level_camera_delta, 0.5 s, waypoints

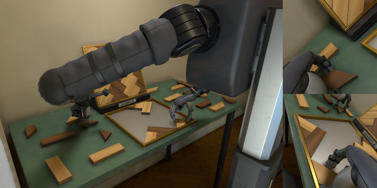R 195 502 867, -2 98 -17, -99 0 13, 46, tips 15 16 125, 24 77 126, 6 77 125, -11 43 56, -22 42 51. L -267 515 861, 0 100 0, 49 0 -87, 39, tips 15 -19 124, 23 -74 125, 6 -73 125, -10 -40 61, -21 -40 55. Base. Camera 1339, 0 39 92, 100 -1 0

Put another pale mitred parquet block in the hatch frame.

R507467554502500499506t500498500i500503500m500503500r500498507l500498505 L550456507500507500485t501485497i499508498m500508498r500500497l500499497 B500500500
